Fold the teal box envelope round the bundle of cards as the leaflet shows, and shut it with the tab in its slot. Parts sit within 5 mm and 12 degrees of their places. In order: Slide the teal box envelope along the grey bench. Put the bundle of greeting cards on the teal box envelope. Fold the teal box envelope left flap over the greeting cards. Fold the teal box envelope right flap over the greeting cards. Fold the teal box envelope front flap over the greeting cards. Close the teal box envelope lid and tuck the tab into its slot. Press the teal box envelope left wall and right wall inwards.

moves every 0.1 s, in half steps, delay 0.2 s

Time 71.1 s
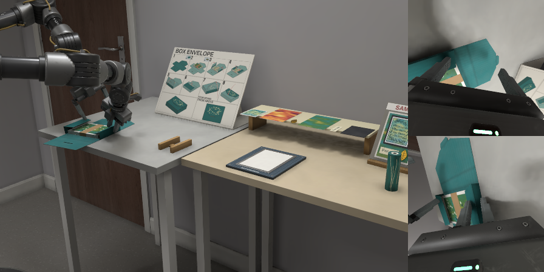C519 R409630686469580552574555460022e412556592 L389622717528593525576463553110e340521739

L507502492497520503500
L508504490499520504500
L508504490499522504500
L508504490499522504500
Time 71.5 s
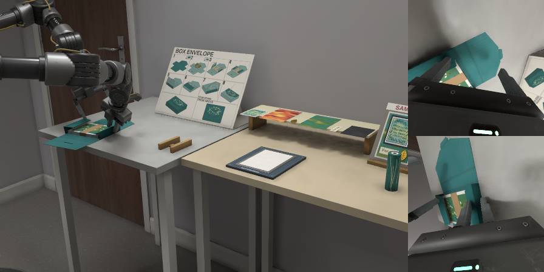C519 R409630686469580552574555460022e412556592 L390622716529594519584466541110e339522741

L507502492499522504500
L507504492499522504500
L507504492499520504500
L505504491498520506500e501496496
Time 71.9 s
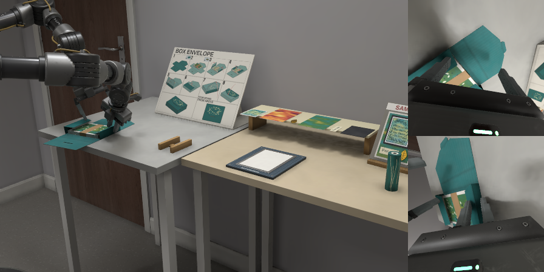C519 R409630686469580552574555460022e412556592 L392623714528595514591469529110e338522742

L506504490500522506500
L504504489500522506500
L505504487500522504500
L504504489499522504500
